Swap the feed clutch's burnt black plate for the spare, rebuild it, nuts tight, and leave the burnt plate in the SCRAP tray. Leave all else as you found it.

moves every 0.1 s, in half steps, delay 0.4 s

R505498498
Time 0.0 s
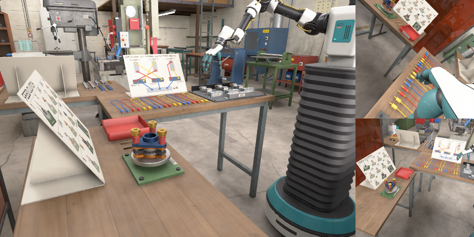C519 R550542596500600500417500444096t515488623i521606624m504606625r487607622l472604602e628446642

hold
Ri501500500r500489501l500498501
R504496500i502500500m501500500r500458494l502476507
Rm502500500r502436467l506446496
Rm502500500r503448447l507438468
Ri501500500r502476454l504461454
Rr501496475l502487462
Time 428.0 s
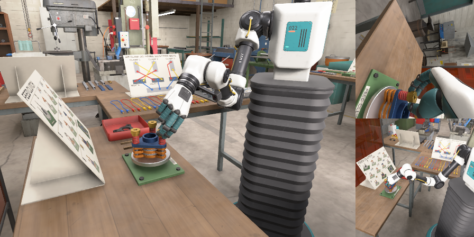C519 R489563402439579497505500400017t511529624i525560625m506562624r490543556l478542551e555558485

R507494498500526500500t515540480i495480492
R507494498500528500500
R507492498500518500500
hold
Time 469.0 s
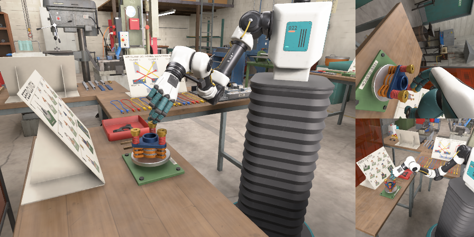C519 R480557419439579489519501402040t515520624i524574625m507574625r490540566l479539560e536557508

R503514499
R502504501
hold
hold
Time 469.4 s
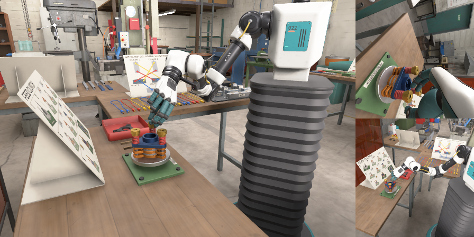C519 R480561420441579482528500404040t515520624i524574625m507574625r490540566l479539560e533555513

Rt500505500i500496500m500495500
hold
R500496500i500496500
Rt500504500i500496500m500495500
Rt500504500i500496500m500495500
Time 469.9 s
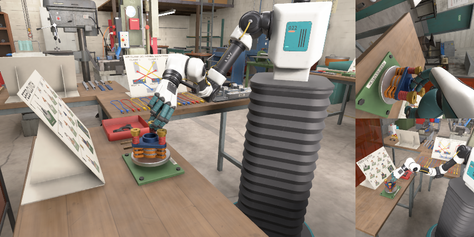C519 R480563419441579482529500404040t515520624i524574625m507574625r490540566l479539560e534556514

Rt500504500i500496500m500495500
Rt500504500i500496500m500495500
Rt500499500i500496500m499500500
Rt500501500i499500500m500499500
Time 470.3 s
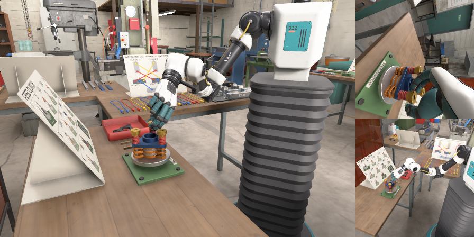C519 R480563419441579482529500404030t515524624i524569625m507569625r490540566l479539560e534556514

Rt501516495i498494498m499493497r500500499l500500499
Rt503531489i498487496m499486494r500500497l500500497
Rt503529489i498487496
R504494500t503528489i498486495m500486494r500500497
Rt503528489i498486495m500485494r500500497l501501498
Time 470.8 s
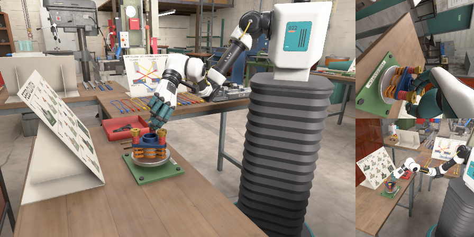C519 R480563419441579482529500404024t515526625i524565625m506565626r490540566l479539560e534556514

Rt504531487i498484494m500484493l501501498
Rt504535484i497482493m499482491r500500497l501501498
R504494500500504500500t505537482i497482493m499481491r500501497l500500498
R505494498500516500500l500500498
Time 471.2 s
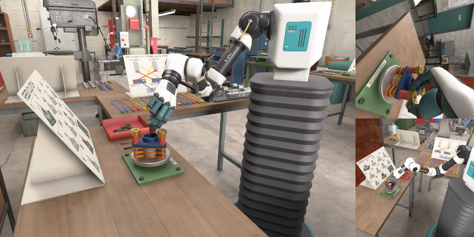C519 R480563420441579482529500404019t515530624i524564625m506564625r490540562l479539557e534556514

R506494496498528499500r500501497l500500498
R507494494498534499500l500501498
R506492496500532500500
hold
R505492498499508502500t509538482i496484494r500501499l500501499
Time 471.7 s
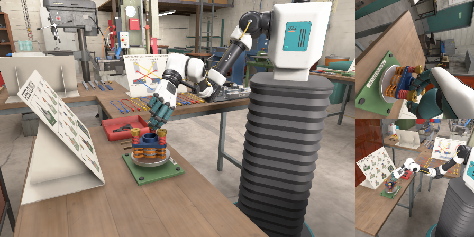C519 R480563420440579485524500403018t515531624i525563625m505563625r490541559l479540554e535557512

R504492500
hold
R504492500499504502500
R505492498500512500500
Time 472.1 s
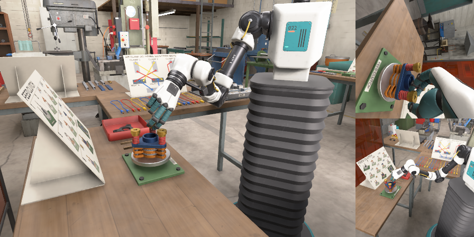C519 R480564419439579497505500400017t512530624i525561624m505562625r490541557l478541552e542560505

R505492498500520500500t511538481r500501500
R503492497500526500500
R505492498499524502500
R505490498499516502500
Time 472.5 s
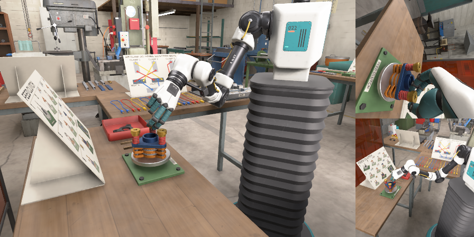C519 R480564419439579497504500400017t512530624i524561624m505562625r490542556l478542551e543560504

hold
Rt513539481m500484492
hold
R507490498499504502500
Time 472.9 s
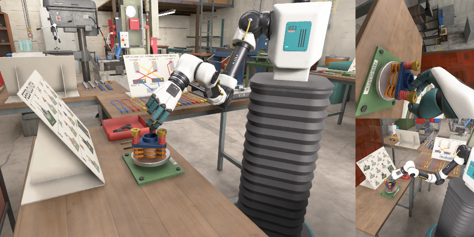C519 R480564419439579506490500400017t511530624i524561624m505562625r490543556l478542551e547561499

R507490498499514502500t514539480m501484492
R506490496500522500500
R506490496502526501500
R506490496501524503500
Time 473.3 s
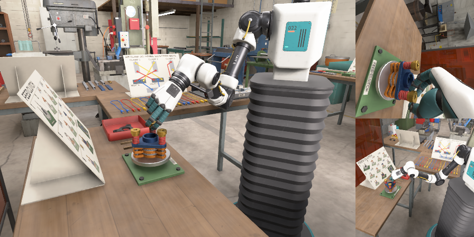C519 R480564419439579507488500401016t510530624i524561624m504561624r490543556l478542551e548561498

R505492498499516502500t514539480i496484494
hold
hold
R505490498500518500500t515539480
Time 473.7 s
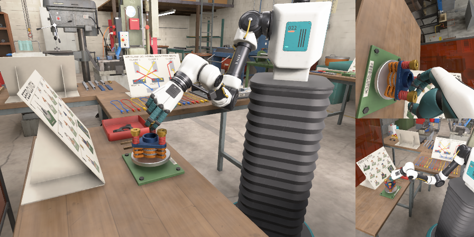C519 R480564419441579516475501403017t511530624i524561624m505562625r490543556l478542551e551560493

R506490496499530502500
R507490494499526502500
hold
Rt517539480
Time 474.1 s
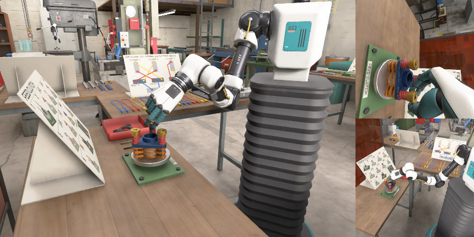C519 R480564419442579518470500405017t511530624i523562624m505562625r490543556l478542551e553560491

hold
Rt514530487i498487495m500488494
Rt505511498i499496499m500496499
Rt500499500i500501500m500501500
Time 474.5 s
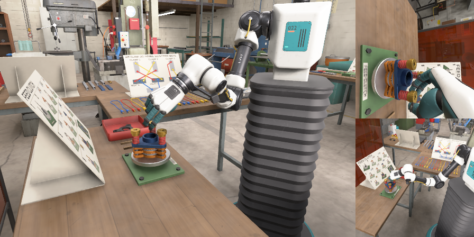C519 R479564419444579526458500409016t511530624i523561624m505561624r490543556l478542551e555559487

Rt500497500i500503500m500503500
Rt501496499i500505500m500505499
Rt503490499i500513500m500512499r500498504l501498502
Rt505491500i500512501m500512500r500499504l500499503
Rt504494501i500506501m501507501r500498507l500499504
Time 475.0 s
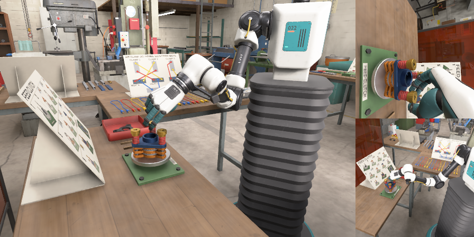C519 R480564419444579526458500409019t510528624i524562624m505562625r490543556l478542551e555559487

Rt502500501m501501501l500499503
Rr500500504l501498504
Rt500502500r500500502
Rr500500502l501499503
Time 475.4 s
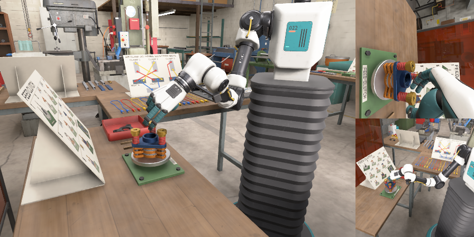C519 R481563418444579526457500410039t513519624i524574625m506573624r490541559l478541553e555559486

R504498501500498500500
R503498503500486500500r500499502
R502496505500474500500l500500501
R502496505500468500500
R504496506500466500500
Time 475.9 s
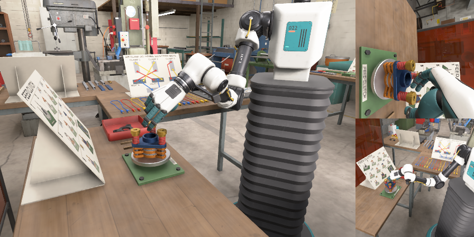C519 R480563419444579526457500410040t515519625i524574625m506574625r490541565l479539558e555559486

R504496506500466500500
R502496505500466500500
R502496505500466500500
R502498505500466500500
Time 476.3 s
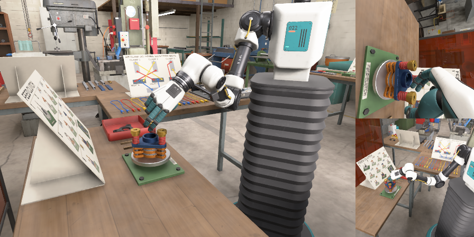C519 R480563419441579518471500404040t515519625i524574625m506574625r490540566l479539559e553560491

R503496503498466499500
R502496505498466499500
R502496505500466500500
R502498505500468500500
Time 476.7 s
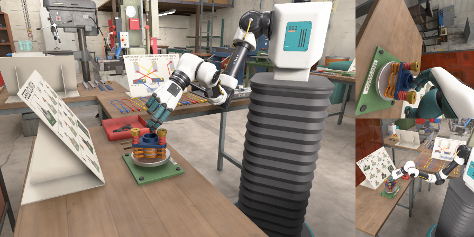C519 R480563419438579503495500400040t515519624i524574625m506574625r490540566l479539559e546560500

R503496503500478500500
hold
R503496499
hold
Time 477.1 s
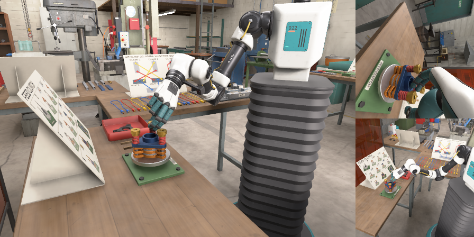C519 R480563419439579488519500402040t515519624i524574625m506574625r490540566l479539559e538558510

hold
hold
Rt500505500i500495500m500495500
R500494500
